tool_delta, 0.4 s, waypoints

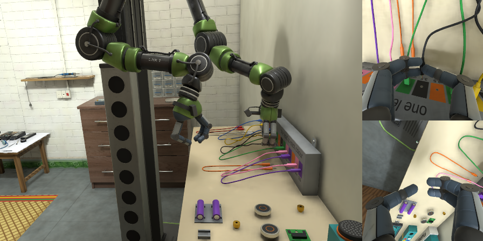R 26 308 821, 15 99 5, 87 -15 47, 16, tips 0 -17 129, 12 16 131, -12 16 130. L 281 367 921, -10 98 -20, 11 21 97, 0, tips 0 7 125, 12 -9 130, -12 -10 130. Base. Camera 1225, -1 27 96, 100 5 0

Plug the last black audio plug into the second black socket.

R500500500500500500499t500500500i500501500m500500500 L481502498t500483488i500517488m500518487 B500500500
